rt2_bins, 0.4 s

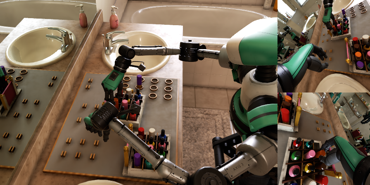R 623 -107 103, 0 0 -100, 54 84 0, 17, tips 15 29 124, 24 62 125, 7 61 125, -10 43 56, -22 42 51. L 600 197 204, 0 -1 -100, -50 87 -1, 14, tips 15 -32 124, 24 -61 125, 6 -61 126, -10 -40 66, -21 -40 59. Base. Camera 391 873 972, 10 -76 -64, -99 -12 -1

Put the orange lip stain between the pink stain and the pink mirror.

0 128 128 125 128 128 128 248 126 119 131 129 134 130 128 132 130 128 128 128 128 128 128 128 128 128 128 128 128 218 128 128 128 128 128 128 128 128 128 128 128 128 128 128 128 128 128 128
